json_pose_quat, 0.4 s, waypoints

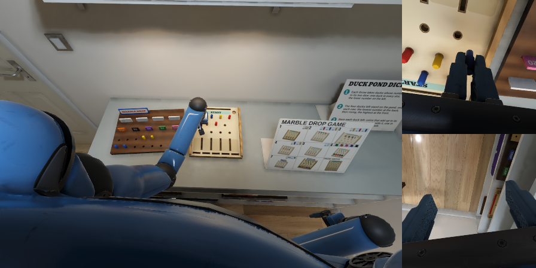R 235 -438 127, 0 0 -100, 82 58 0, 94. L 564 183 112, 19 7 -98, -30 95 1, 12. Base. Camera 94 20 876, 48 15 -87, 30 -95 0
{"right": {"position": [0.235, -0.438, 0.127], "rotation": [0.000, -0.460, -0.888, -0.001], "gripper": 0.094}, "left": {"position": [0.564, 0.183, 0.112], "rotation": [0.100, -0.151, 0.983, 0.019], "gripper": 0.012}, "base": [0.000, 0.000, 0.000]}

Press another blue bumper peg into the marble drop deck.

{"left": {"position": [0.644, 0.059, 0.117], "rotation": [0.104, -0.134, 0.986, 0.013], "gripper": 0.000}}
